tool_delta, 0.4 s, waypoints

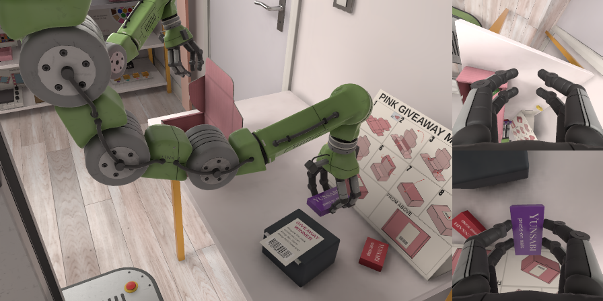R 259 625 695, 1 100 0, -50 0 87, 45, tips 19 -30 146, 18 31 146, -18 30 146, -18 -30 146. L -111 543 1234, 35 93 -15, 66 -12 74, 31, tips 18 24 146, 18 -23 147, -18 -24 146, -18 24 146. Base. Camera 1434, 1 58 82, 100 -2 0

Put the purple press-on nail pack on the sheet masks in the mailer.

R584635470500501503485t500520494i500471490m500471490r500529490 L501500500500500500499t500499500i500500500m500499500r500500500 B500500500
